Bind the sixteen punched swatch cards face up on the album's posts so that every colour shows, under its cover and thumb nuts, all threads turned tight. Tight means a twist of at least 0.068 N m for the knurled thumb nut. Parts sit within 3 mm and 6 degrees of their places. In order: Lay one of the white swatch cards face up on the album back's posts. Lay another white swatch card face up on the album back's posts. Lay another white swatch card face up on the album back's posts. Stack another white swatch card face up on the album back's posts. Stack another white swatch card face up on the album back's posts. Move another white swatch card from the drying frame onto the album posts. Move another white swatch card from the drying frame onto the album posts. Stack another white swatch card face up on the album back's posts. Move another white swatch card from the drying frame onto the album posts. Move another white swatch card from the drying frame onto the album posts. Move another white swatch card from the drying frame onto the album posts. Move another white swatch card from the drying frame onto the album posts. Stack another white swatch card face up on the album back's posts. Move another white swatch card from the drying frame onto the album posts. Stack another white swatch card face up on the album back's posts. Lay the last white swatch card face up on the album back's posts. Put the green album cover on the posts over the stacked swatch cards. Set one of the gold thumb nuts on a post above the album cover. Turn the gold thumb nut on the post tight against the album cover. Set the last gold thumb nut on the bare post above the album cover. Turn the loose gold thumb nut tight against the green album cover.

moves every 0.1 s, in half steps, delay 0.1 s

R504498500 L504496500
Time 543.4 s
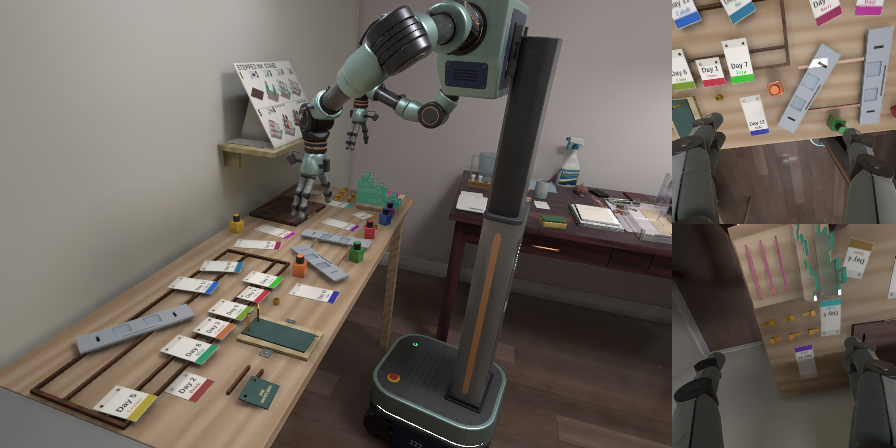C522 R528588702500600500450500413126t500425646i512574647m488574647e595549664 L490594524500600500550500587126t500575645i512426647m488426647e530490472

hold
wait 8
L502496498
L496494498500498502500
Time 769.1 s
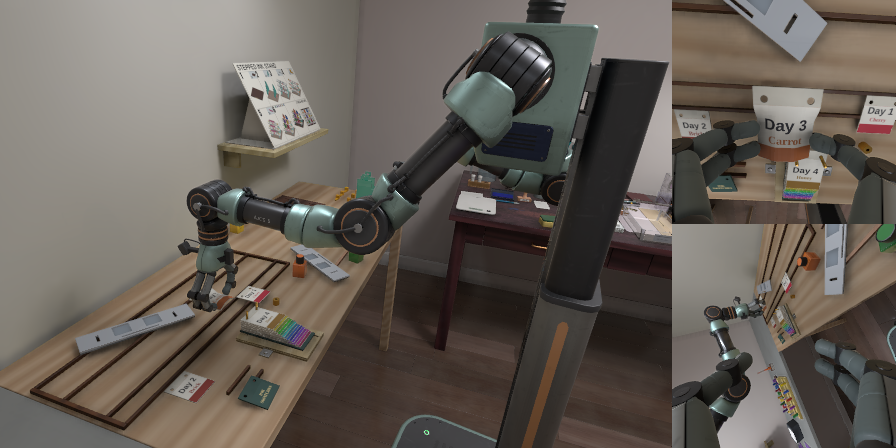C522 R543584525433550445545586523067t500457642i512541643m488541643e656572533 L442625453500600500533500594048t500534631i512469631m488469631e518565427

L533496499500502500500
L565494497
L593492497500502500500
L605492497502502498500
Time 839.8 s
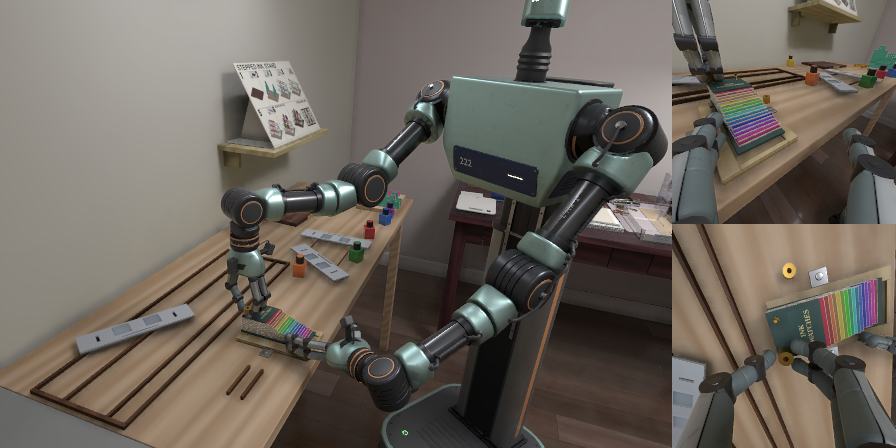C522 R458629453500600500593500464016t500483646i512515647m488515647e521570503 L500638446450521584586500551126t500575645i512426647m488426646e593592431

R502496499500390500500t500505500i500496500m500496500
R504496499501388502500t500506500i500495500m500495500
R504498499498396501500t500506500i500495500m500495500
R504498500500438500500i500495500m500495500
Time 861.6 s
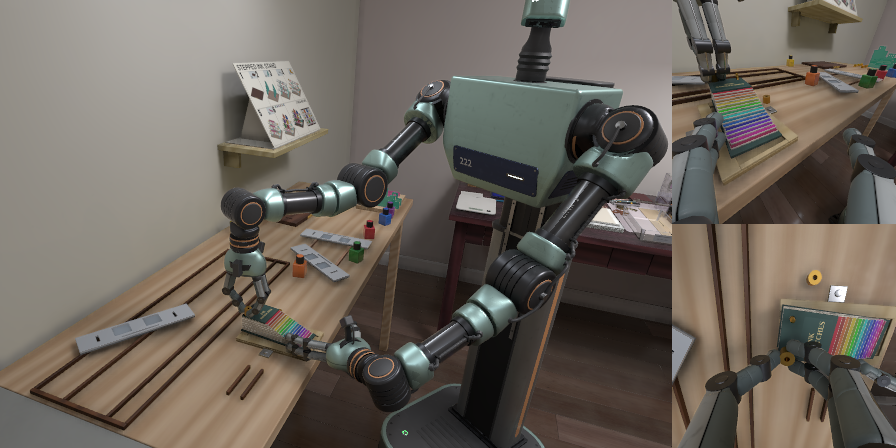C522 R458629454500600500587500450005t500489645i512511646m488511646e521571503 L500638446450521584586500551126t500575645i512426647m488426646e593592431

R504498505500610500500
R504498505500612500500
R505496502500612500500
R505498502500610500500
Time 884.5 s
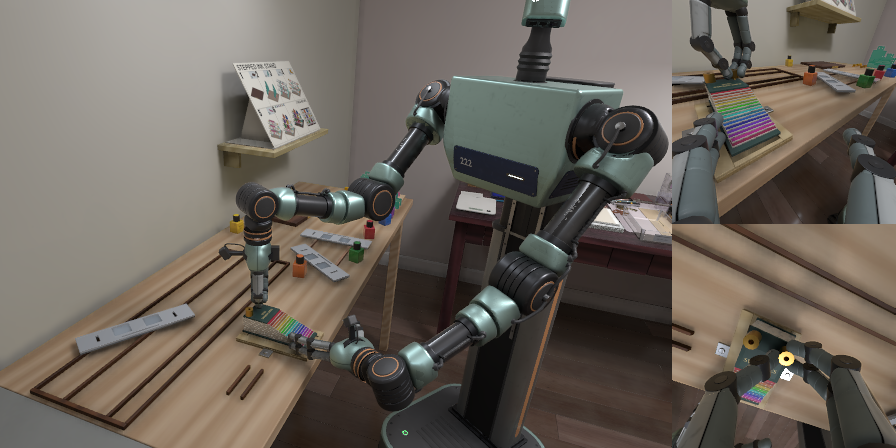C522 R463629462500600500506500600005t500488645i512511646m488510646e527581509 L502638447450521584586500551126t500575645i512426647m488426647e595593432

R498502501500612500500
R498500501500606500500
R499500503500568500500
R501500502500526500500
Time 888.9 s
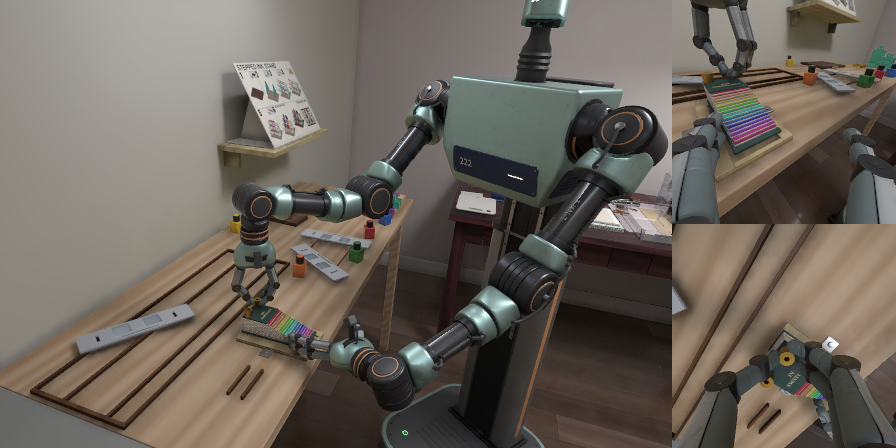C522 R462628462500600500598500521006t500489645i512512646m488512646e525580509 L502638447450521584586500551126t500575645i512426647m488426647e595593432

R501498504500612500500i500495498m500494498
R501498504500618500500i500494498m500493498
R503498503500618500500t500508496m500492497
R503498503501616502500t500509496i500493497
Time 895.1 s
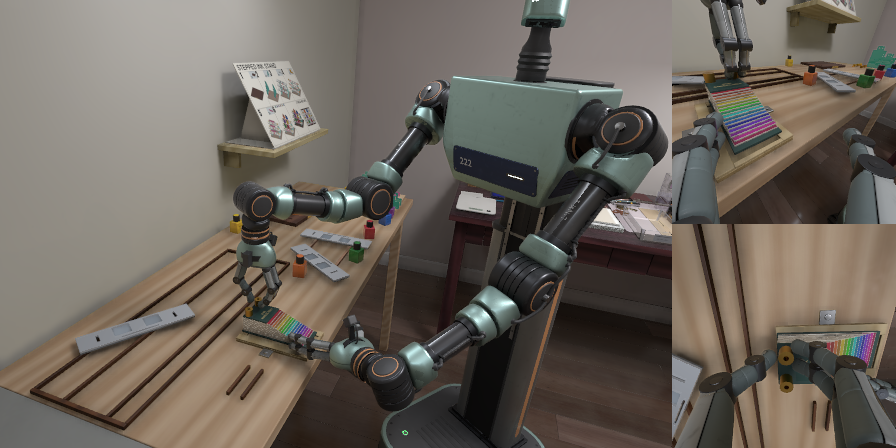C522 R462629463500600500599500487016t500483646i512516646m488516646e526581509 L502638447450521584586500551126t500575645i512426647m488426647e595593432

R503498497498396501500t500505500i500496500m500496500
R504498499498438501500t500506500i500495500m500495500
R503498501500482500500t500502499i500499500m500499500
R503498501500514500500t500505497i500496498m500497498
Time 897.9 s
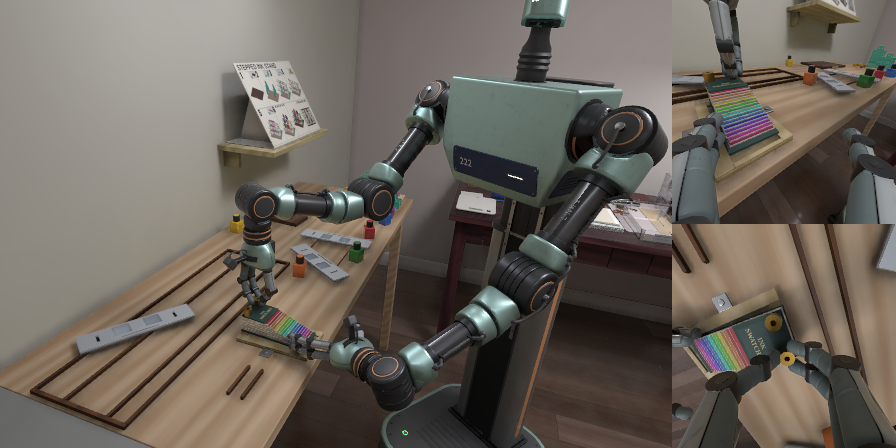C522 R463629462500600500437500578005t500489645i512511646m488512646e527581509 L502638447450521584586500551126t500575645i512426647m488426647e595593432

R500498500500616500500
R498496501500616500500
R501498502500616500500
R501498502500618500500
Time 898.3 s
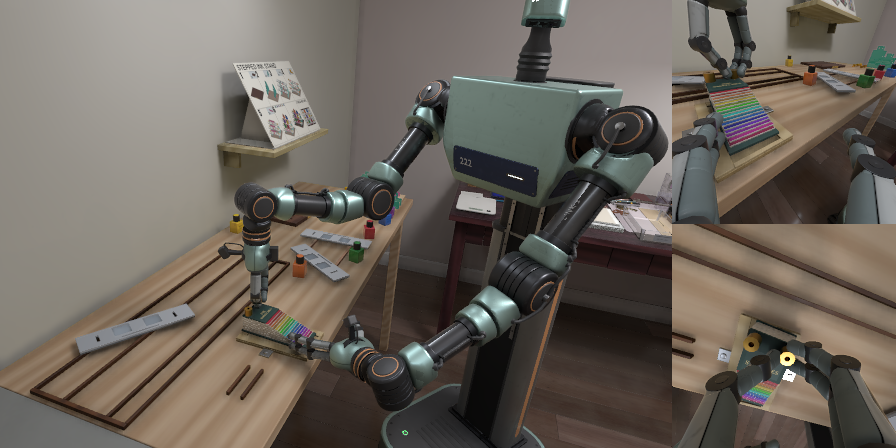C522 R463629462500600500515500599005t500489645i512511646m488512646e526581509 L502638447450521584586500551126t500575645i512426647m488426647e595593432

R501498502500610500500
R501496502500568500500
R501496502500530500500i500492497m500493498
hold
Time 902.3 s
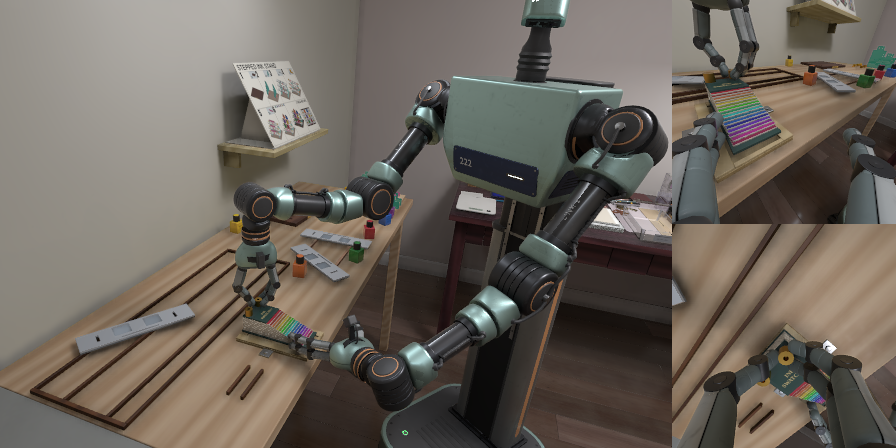C522 R462629462500600500590500544008t500487646i512512647m488511647e526581509 L502638447450521584586500551126t500575645i512426647m488426647e595593432

R503498501500532500500t500509496i500495497m500493497
R501498504500564500500t500512495i500493497m500491497
R501496504500596500500
R501496504500614500500
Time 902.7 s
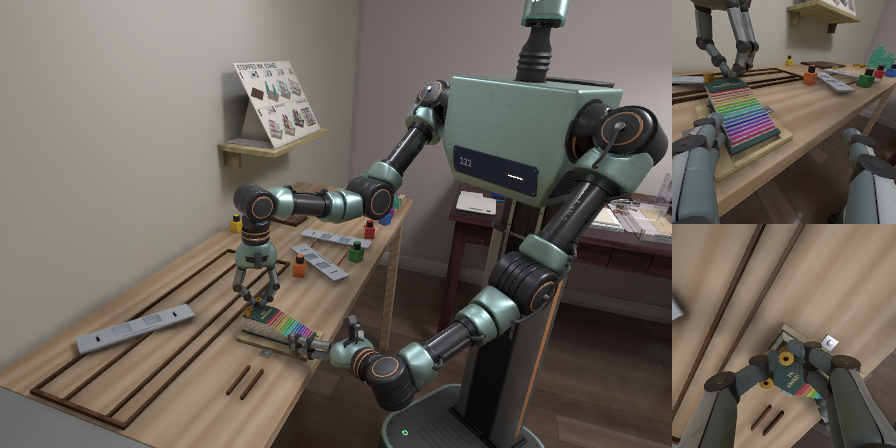C522 R462629462500600500599500512006t500488645i512511646m488510647e526581509 L502638447450521584586500551126t500575645i512426647m488426647e595593432

R503498503500618500500
R503498503501616502500
R503498503501616502500
R503498503500616500500
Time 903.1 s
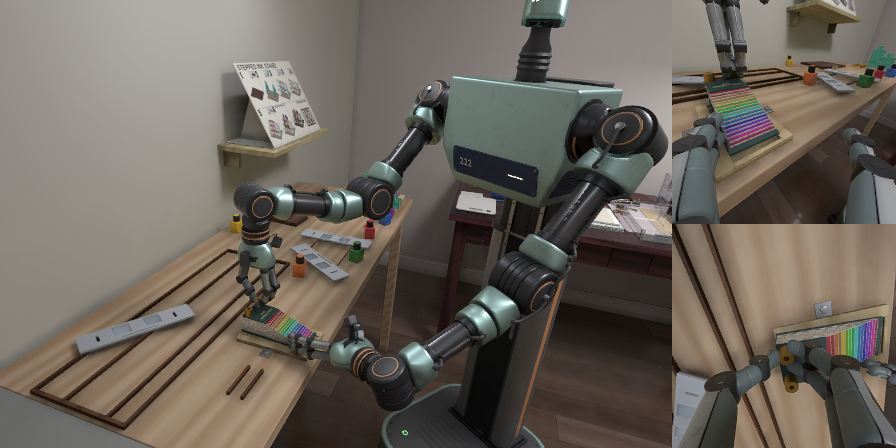C522 R462629463500600500568500427005t500488645i512511646m488510647e526581510 L502638447450521584586500551126t500575645i512426647m488426647e595593432

R503498503500614500500
R505498502500616500500
R505498502500616500500
R505498502500618500500
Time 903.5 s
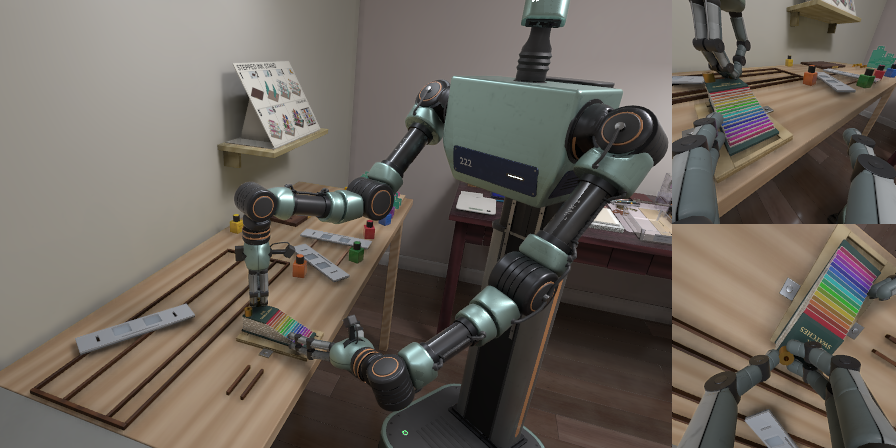C522 R463629463500600500503500400005t500488645i512511646m488510647e527582510 L502638447450521584586500551126t500575645i512426647m488426647e595593432

R504496500500616500500
R504496499500616500500
R504498499500618500500
R504498499500616500500
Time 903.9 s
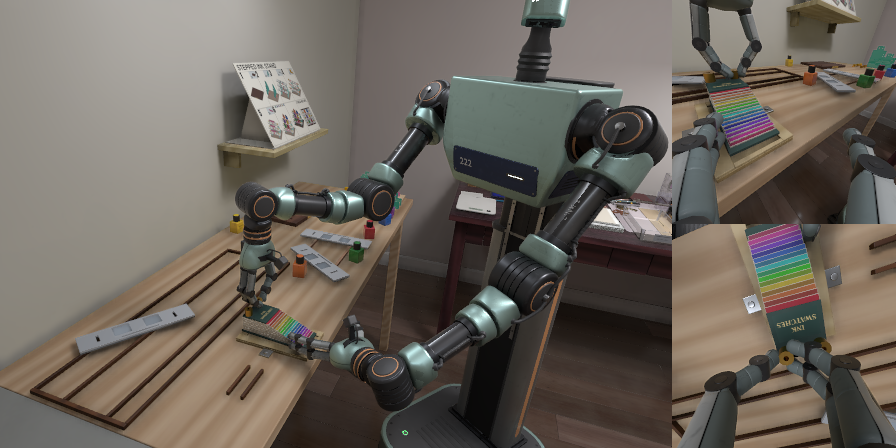C522 R463629463501600500428501430005t500488645i512511646m488510647e527582510 L502638447450521584586500551126t500575645i512426647m488426647e595593432

R504498499500616500500
R504498499501616502500
R502498499501616502500
R501496497500618500500
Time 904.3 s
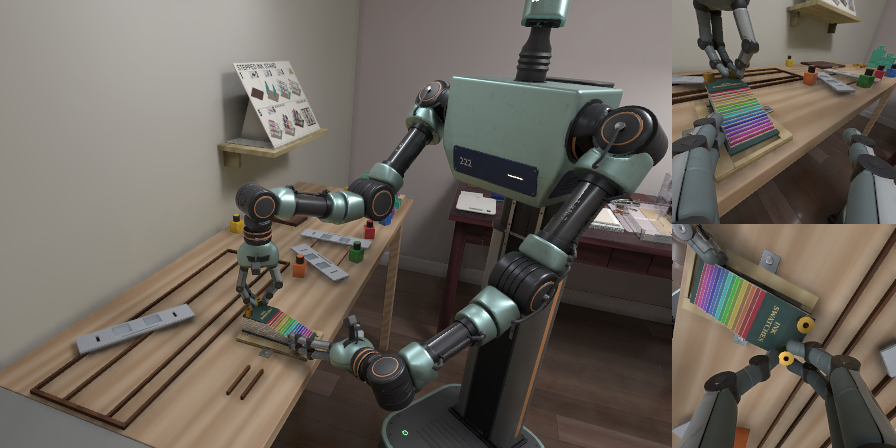C522 R464629463500600500400500505005t500488645i512511646m488510647e527582509 L502638447450521584586500551126t500575645i512426647m488426647e595593432

R499496498498618501500
R500498500500616500500
R501498502500618500500
R500496500500618500500
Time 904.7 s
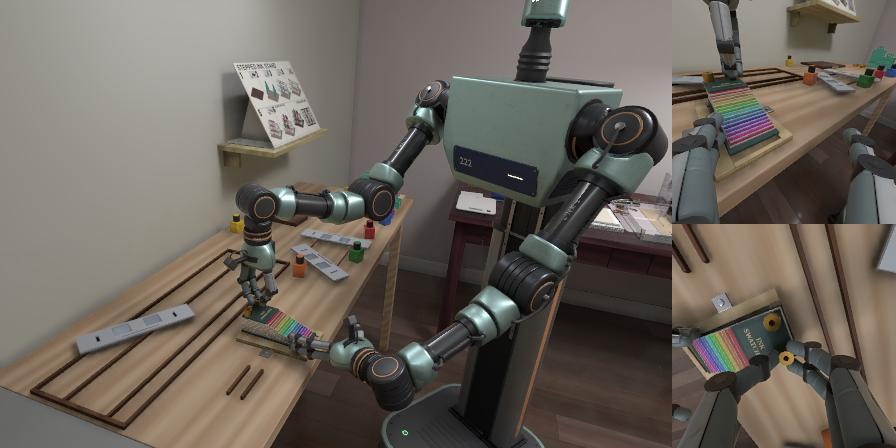C522 R463629462500600500437500578005t500488645i512511646m488510647e527581509 L502638447450521584586500551126t500575645i512426647m488426647e595593432

R500498500500616500500
R500498500500616500500
R500498500500618500500
R501496502501616502500
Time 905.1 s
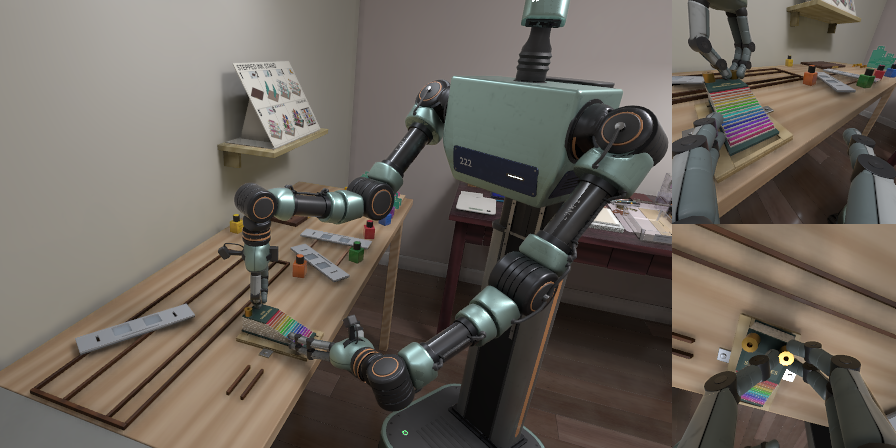C522 R463629462500600500515500599005t500488645i512511646m488510647e526581509 L502638447450521584586500551126t500575645i512426647m488426647e595593432

R499496503501610502500
R501498502500570500500
R501498502500528500500
hold
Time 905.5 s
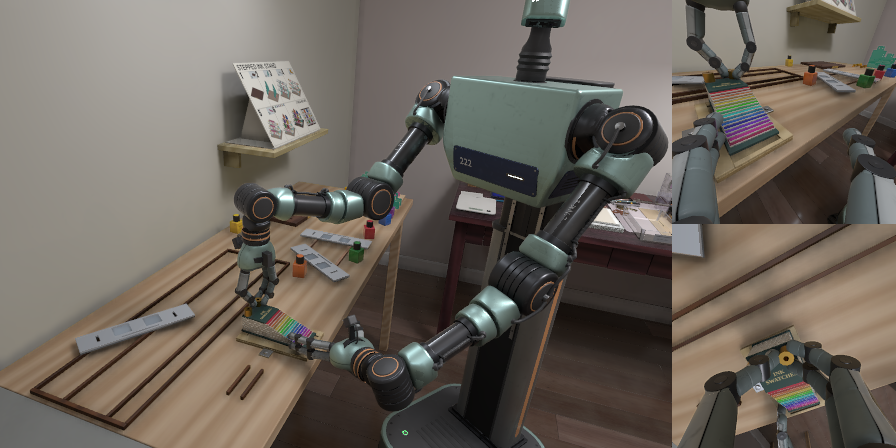C522 R462629462500600500570500572005t500488645i512511646m488510647e526581509 L502638447450521584586500551126t500575645i512426647m488426647e595593432

hold
hold
hold
R503498501500494500500t500505498i500496499m500496498
R503498501500484500500t500501500i500499500m500499500
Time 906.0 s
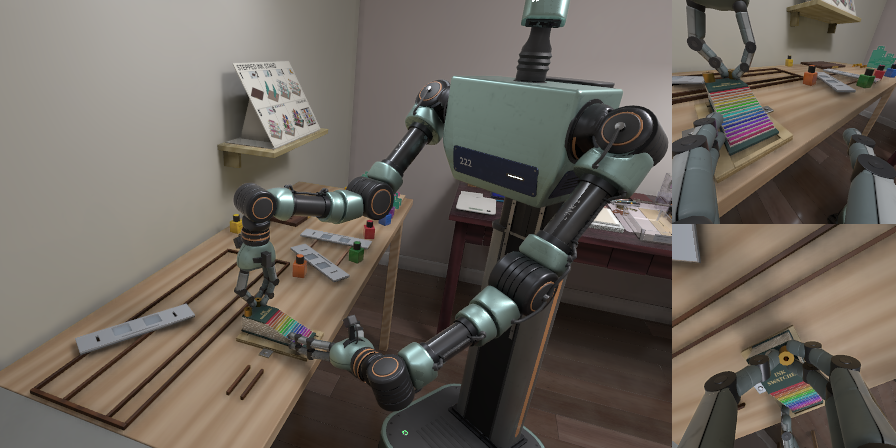C522 R462629462500600501569500572006t500488645i512511646m488510647e526581509 L502638447450521584586500551126t500575645i512426647m488426647e595593432

R503496501498450501500t500498500i500501500m500502500
R504496500498414501500t500497500i500503500m500503500
R504498500500394500500t500497500i500504500m500504500
R504498500500392500500
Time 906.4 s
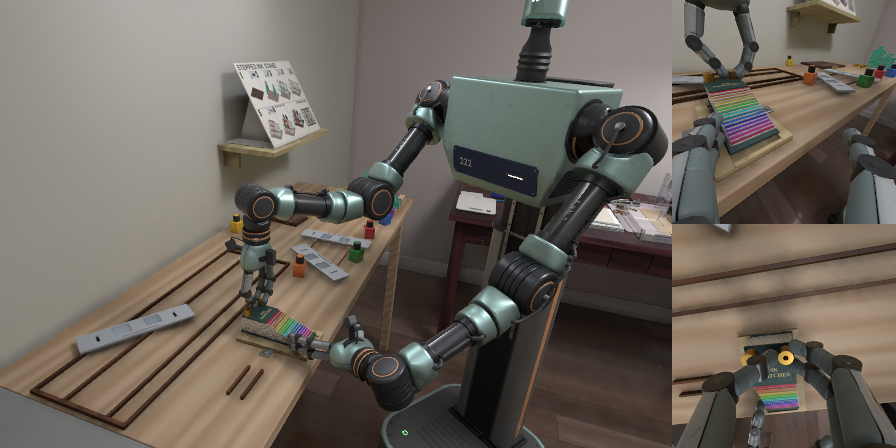C522 R463629462500600500524500597012t500484646i512514647m488513647e526581509 L502638447450521584586500551126t500575645i512426647m488426647e595593432

R504498500500390500500m500502500
R505498502500388500500m500503500
R505498502500388500500m500502500
R503498503500392500500
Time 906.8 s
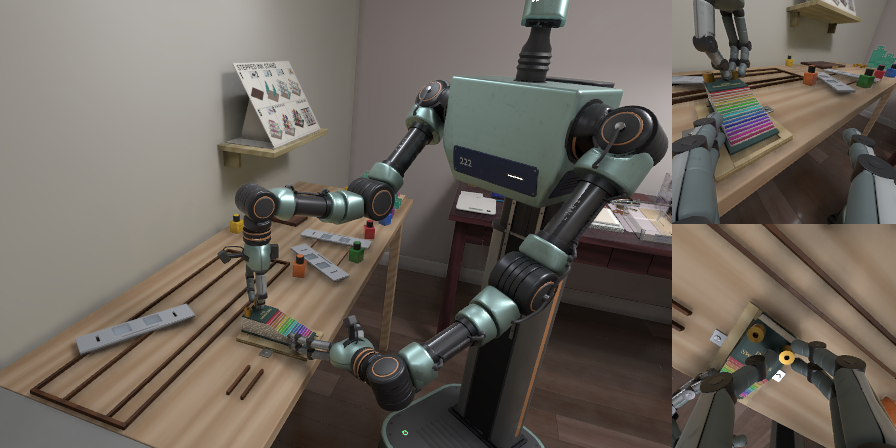C522 R463629462500600500448500585015t500483646i512516647m488516647e527581509 L502638447450521584586500551126t500575645i512426647m488426647e595593432

R503498503500390500500
R503498503500390500500
R503498503500388500500
R501498504500388500500
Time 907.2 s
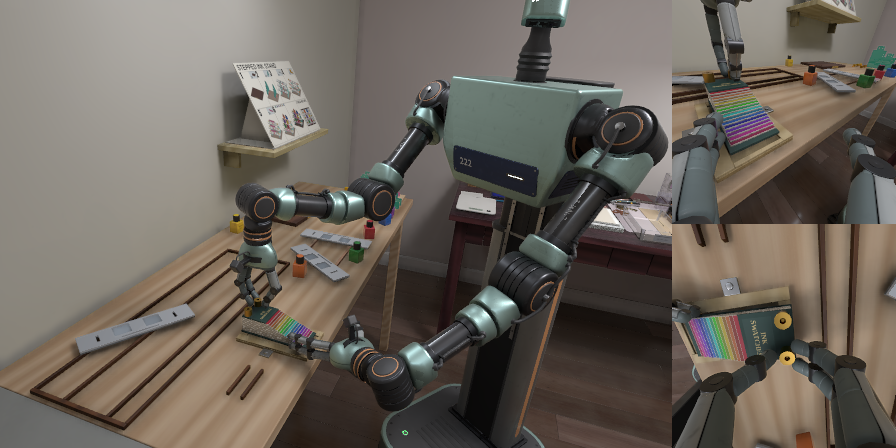C522 R463629462500600500403500524016t500483646i512516647m488516647e527582509 L502638447450521584586500551126t500575645i512426647m488426647e595593432

R501498504500388500500
R501498504500388500500
R501496504500392500500
R501496504500390500500
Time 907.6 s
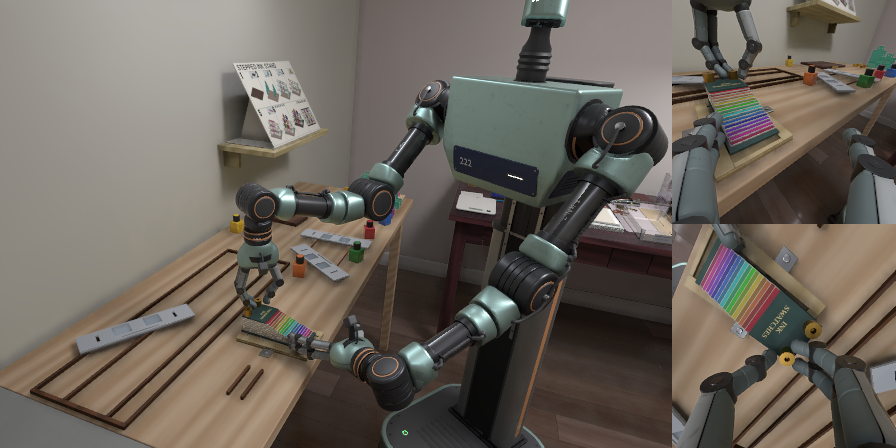C522 R463629463500600500415500448016t500483646i512516647m488516647e527582510 L502638447450521584586500551126t500575645i512426647m488426647e595593432

R500498504500388500500
R499498503500390500500
R498498501500388500500
R500496500500388500500
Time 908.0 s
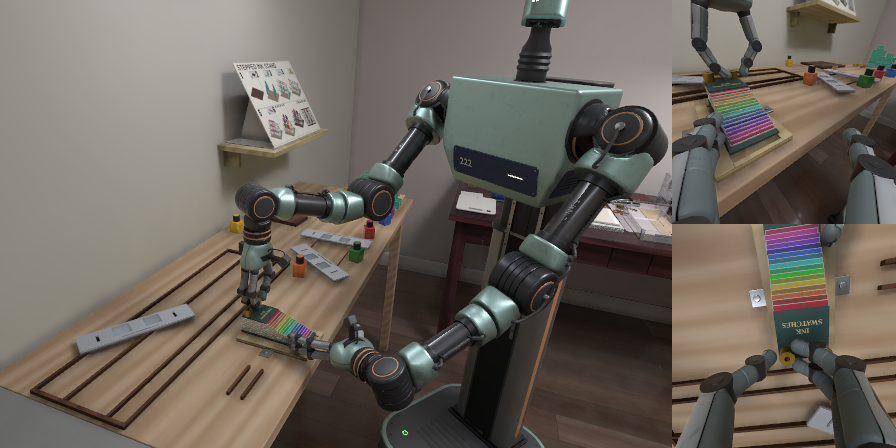C522 R463629463500600500478500403016t500483646i512516647m488516647e527582510 L502638447450521584586500551126t500575645i512426647m488426647e595593432

R501498502500390500500
R501498502500390500500
R500498500500388500500
R500498500500390500500
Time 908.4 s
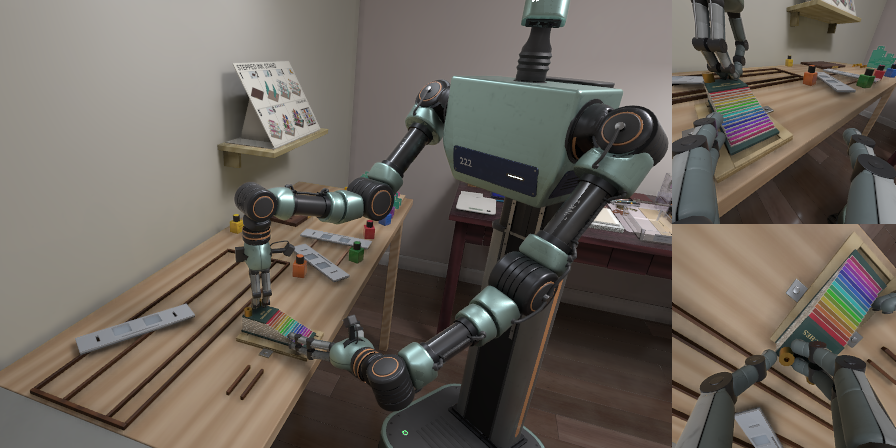C522 R462629463500600500554500416016t500483646i512516647m488516647e526581510 L502638447450521584586500551126t500575645i512426647m488426647e595593432

R500498500500390500500
R502498499500388500500
R501498497500390500500
R501498497500392500500t500505500i500496500m500495500
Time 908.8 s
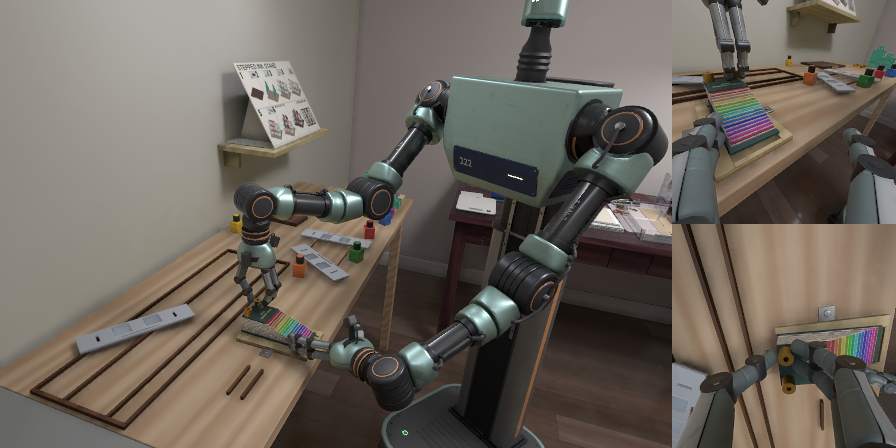C522 R462629463500600500598500479016t500483646i512516647m488516647e526581510 L502638447450521584586500551126t500575645i512426647m488426647e595593432

R502498499500392500500t500506500i500495500m500494500
R504496499500398500500t500506500i500495500m500494500
R504498500500438500500t500501500i500495500m500498500
R503498501500482500500t500504498i500498499m500497498
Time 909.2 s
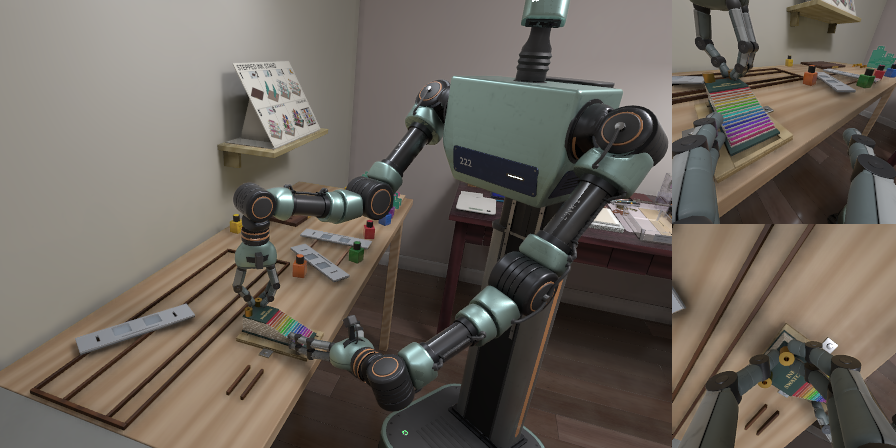C522 R462629462500600500591500542008t500487647i512512647m488512648e526581509 L502638447450521584586500551126t500575645i512426647m488426647e595593432

R501498502500512500500t500508496i500495498m500493497
R501498502500532500500t500513494i500493496m500490496
R501498502500562500500t500513494i500492496m500490496
R501496504500590500500m500490496
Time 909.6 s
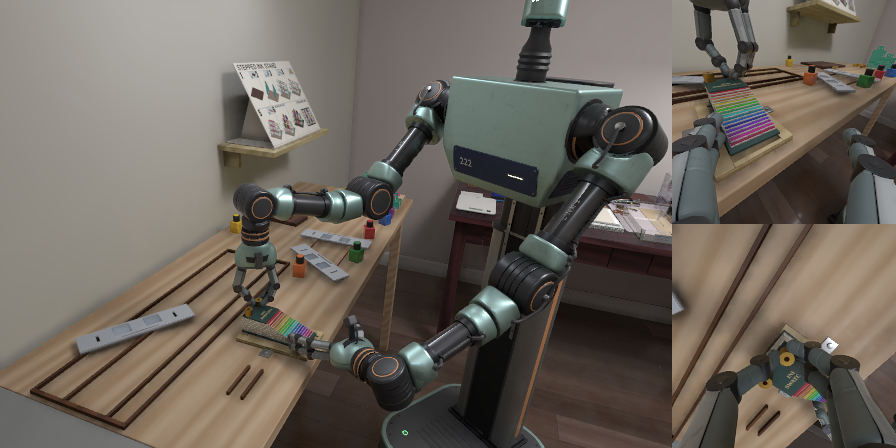C522 R462629462500600501598500521005t500489645i512511646m488511647e526581509 L502638447450521584586500551126t500575645i512426647m488426647e595593432

R501496504500606500500t500510496i500494498m500491497
R503498503501612502500t500509496m500492497
R503498503501608502500t500510496m500491497
R503498503500610500500t500511495i500492497m500490496
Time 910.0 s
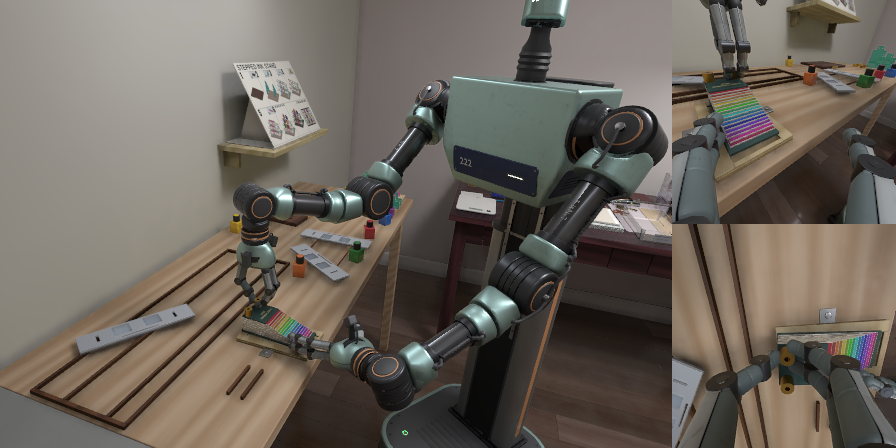C522 R462629463500600501585500448005t500489645i512511646m488511647e526581509 L502638447450521584586500551126t500575645i512426647m488426647e595593432

R503498503500610500500t500512495
R503498503500608500500
R505498502500610500500
R505498502500610500500
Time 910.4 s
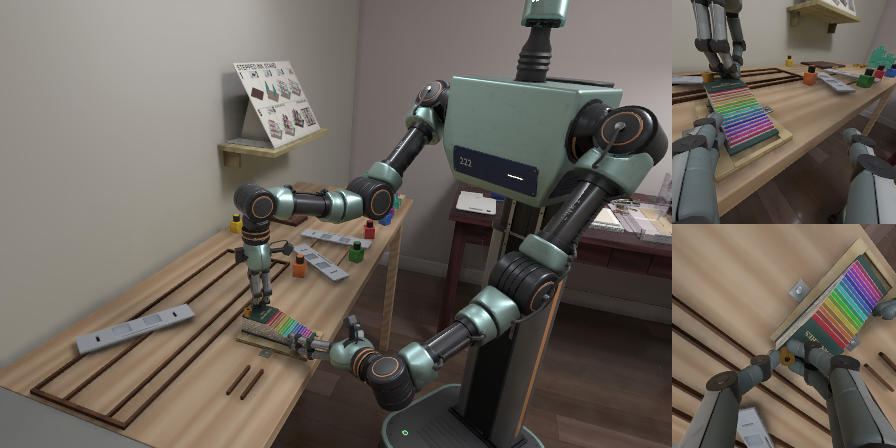C522 R463629463501600500524500403005t500489645i512511646m488511647e526581510 L502638447450521584586500551126t500575645i512426647m488426647e595593432

R505498502500610500500
R504498500500610500500
R504498500500608500500
R504496500500610500500
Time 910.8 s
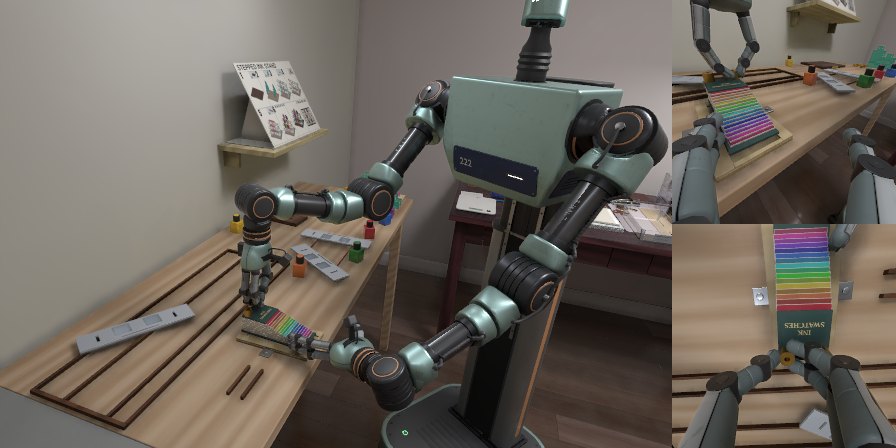C522 R463629463501600500448500415005t500489645i512511646m488511647e527582510 L502638447450521584586500551126t500575645i512426647m488426647e595593432

R504496499500610500500
R504498499501610502500
R504498499501610502500
R504498499500610500500
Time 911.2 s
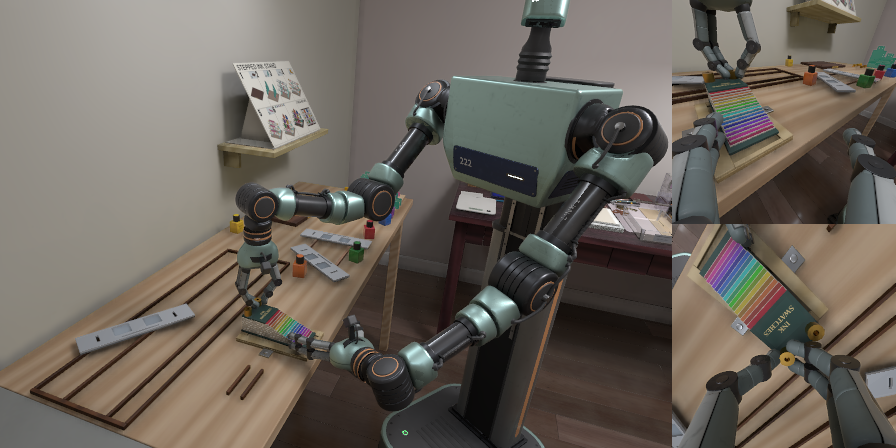C522 R464629463500600500403500476005t500489645i512511646m488511647e527582510 L502638447450521584586500551126t500575645i512426647m488426647e595593432

R502496499500610500500
R500496500500610500500
R500498500500610500500
R499498498500606500500
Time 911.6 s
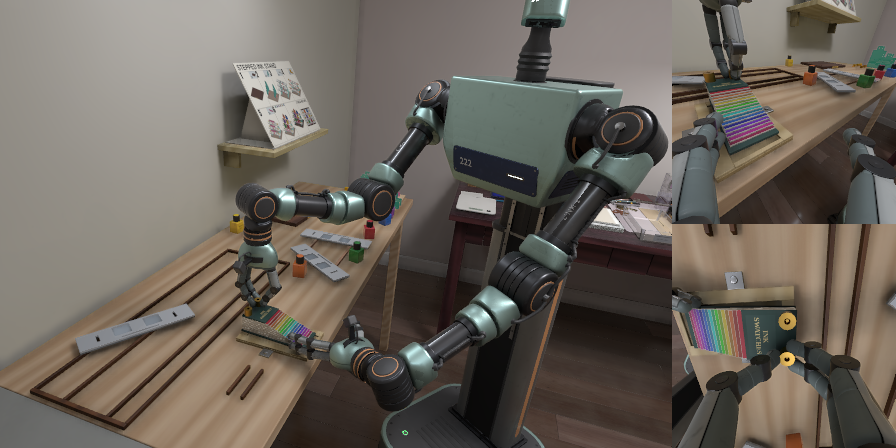C522 R463629462500600500414500551005t500489645i512511646m488511647e527582509 L502638447450521584586500551126t500575645i512426647m488426647e595593432

R502498499500592500500
R502496499500574500500
R503498501500566500500
R502498499501564502500
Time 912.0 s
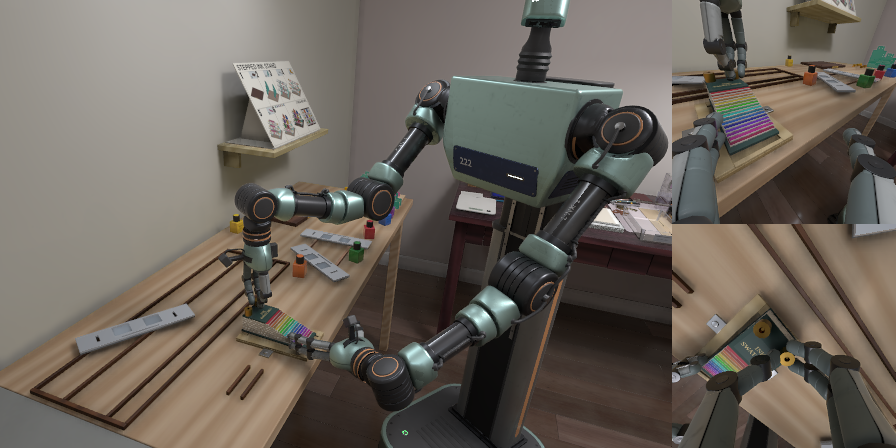C522 R463629462500600500456500590005t500489645i512511646m488511647e526581509 L502638447450521584586500551126t500575645i512426647m488426647e595593432

R500498500501564502500
R500498500498564501500
R501498502498562501500
R501498502500564500500t500510496i500494497
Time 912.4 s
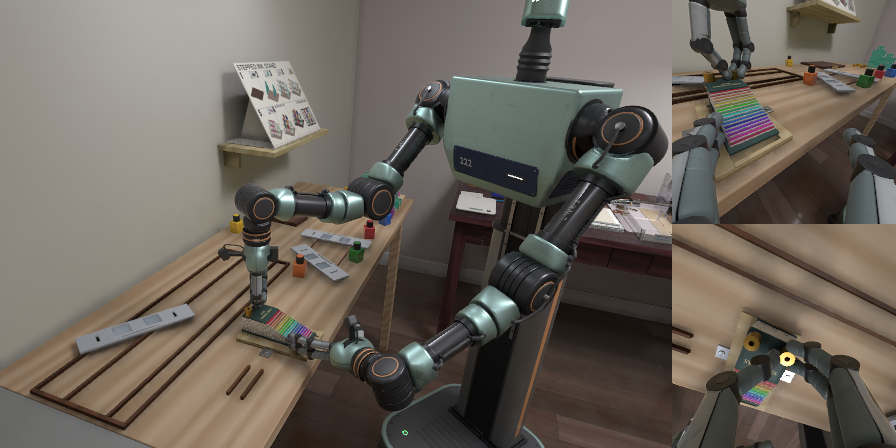C522 R463629462500600500499500600005t500489645i512510646m488512647e527581509 L502638447450521584586500551126t500575645i512426647m488425647e595593432

R501496502500562500500t500511495i500493497
R501496502500562500500m500489495 Lm500501500
R501498502500562500500
R500498500500560500500t500512495i500493497m500489496 Lm500502501
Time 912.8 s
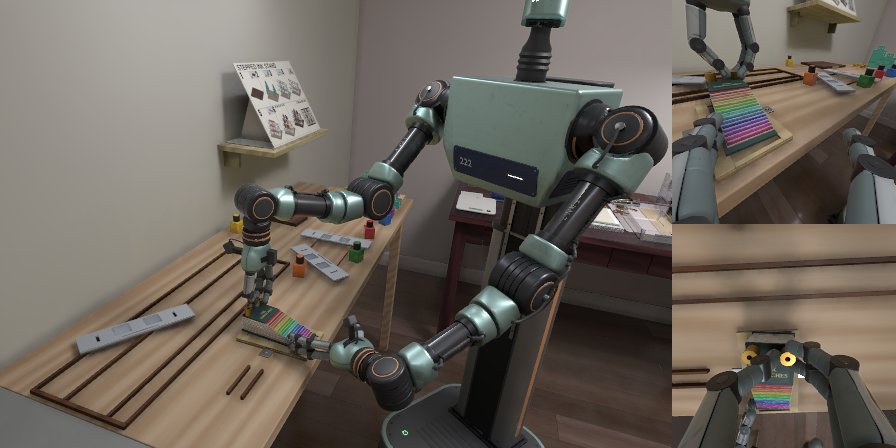C522 R463629462500600500543500590004t500489645i512509645m488513647e526581509 L502638446450521584586500551126t500575645i512426647m488425646e595593432

R502498499500538500500t500510496i500495498m500490496 Lm500502501
R503498501500516500500t500508497i500498499m500491497
Rt500508496i500498499m500489496 Lm500503501
Rt500510496i500497499m500488496
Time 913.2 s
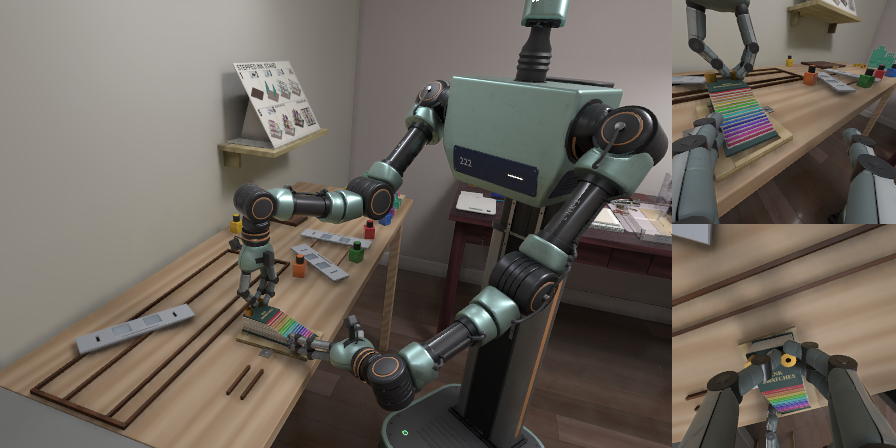C522 R463629462500600500557500582003t500490645i512507645m488514647e526581509 L502638446450521584586500551126t500575645i512426647m488425646e596593432

Rt500511495i500496498m500487495 Lm500503501
Lm500503501
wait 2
R503498501499496503500t500505498i500498499m500493498
R504496500499486503500t500501500i500501500m500499500
R504498500500452500500t500498500i500502500m500502500
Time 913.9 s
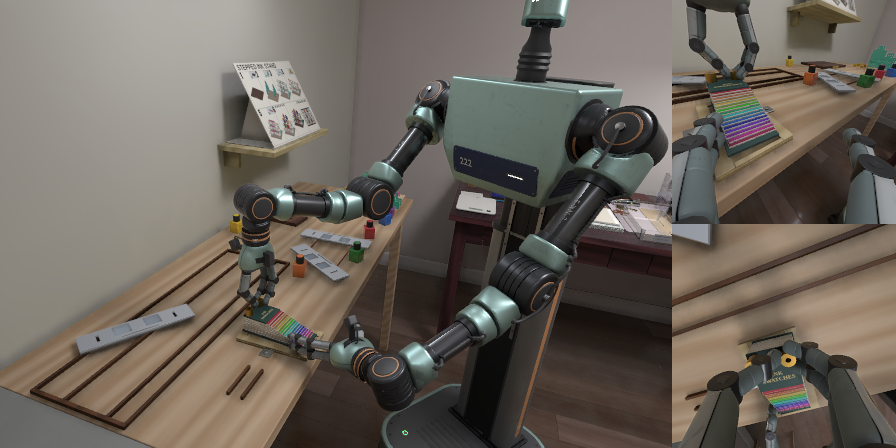C522 R463629462500600500556500583004t500490645i512507645m488514647e527581509 L502638446450521584586500551126t500575645i512426647m488426647e596593432

R504498500500418500500t500497500i500503500m500503500
R504498500500400500500t500496500i500503500m500504500
R505498502500394500500i500503500m500503500
R505498502500394500500m500501500
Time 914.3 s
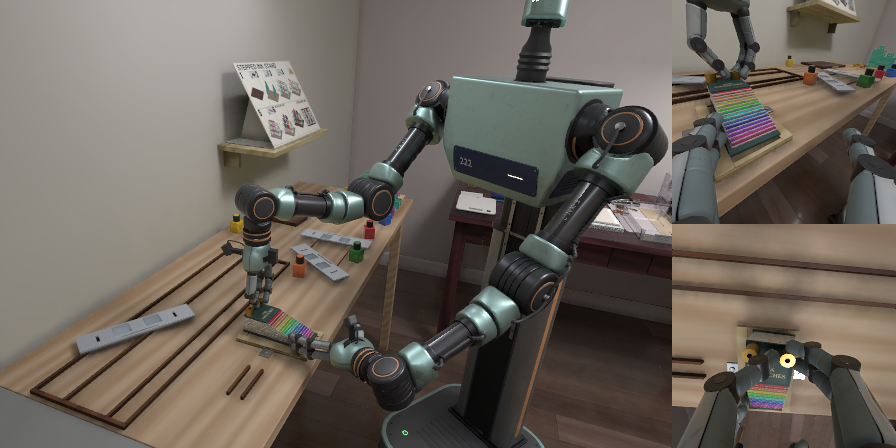C522 R463629462500600500502500600012t500486646i512511646m488517647e527581509 L502638447450521584586500551126t500575645i512426647m488427647e596593432

R505498502500394500500t500505500i500498501m500494499 Lm500500501
R503498503500394500500
R503496503500404500500t500505500i500497501m500494500 Lm500499500
R503498501500440500500t500500499i500495500m500499500
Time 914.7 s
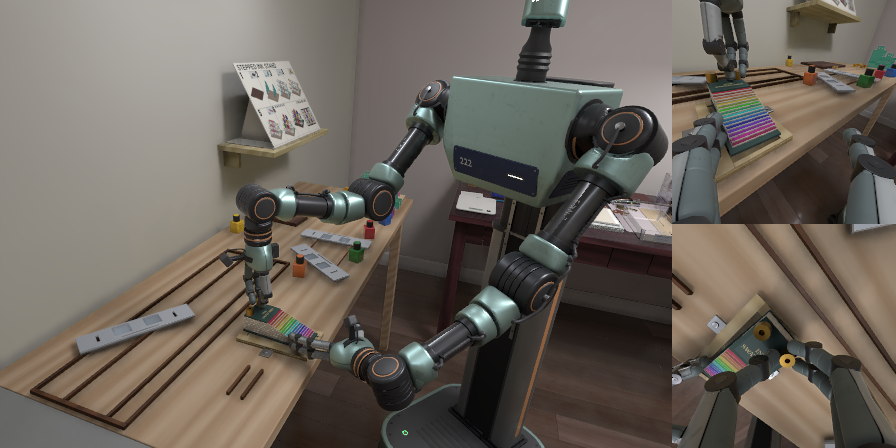C522 R464629462500600500433500574008t500488646i512511647m488515647e527582509 L502638447450521584586500551126t500575645i512426647m488427648e595593432

R503498501498486501500t500504498i500497499m500497499 Lm500499499
R501498502498514501500t500510496i500493497m500493497
R501498502500528500500t500515493i500491495m500490495
R500498500500544500500t500512495i500494497m500492497
